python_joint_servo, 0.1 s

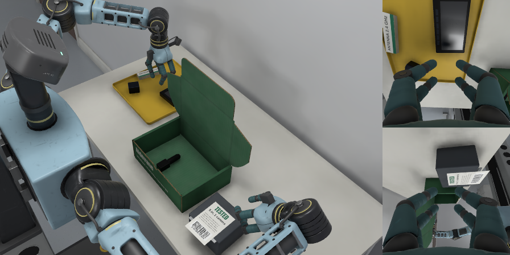R joints 137 97 -126 95 -50 98 7, 377 -390 164, 0 69 -72, -100 0 0, 29, tips 19 -23 131, 19 23 131, -19 23 131, -19 -23 131. L joints 117 42 -119 87 -68 82 -48, 525 229 122, -1 -1 -100, 6 -100 1, 32, tips 19 24 131, 19 -24 131, -19 -25 131, -19 25 131. Torso joints 579. Base. Camera -68 -738 1020, 42 56 -72, 80 -60 1
right.servo_j([2.390, 1.691, -2.203, 1.659, -0.870, 1.708, 0.124])
right.gripper.move(0.029)
right.move_thumb(0.019, -0.023, 0.131)
right.move_index(0.019, 0.023, 0.131)
right.move_middle(-0.019, 0.023, 0.131)
right.move_ring(-0.019, -0.023, 0.131)
left.servo_j([2.050, 0.726, -2.077, 1.516, -1.192, 1.430, -0.836])
left.gripper.move(0.032)
left.move_thumb(0.019, 0.024, 0.131)
left.move_index(0.019, -0.024, 0.131)
left.move_middle(-0.019, -0.025, 0.131)
left.move_ring(-0.019, 0.025, 0.131)
torso.move(0.579)
base.move(0.000, 0.000, 0.000)

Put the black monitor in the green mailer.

right.servo_j([2.390, 1.692, -2.203, 1.659, -0.869, 1.709, 0.124])
left.servo_j([1.921, 0.541, -2.046, 1.170, -1.175, 1.430, -0.970])
left.move_index(0.019, -0.025, 0.131)
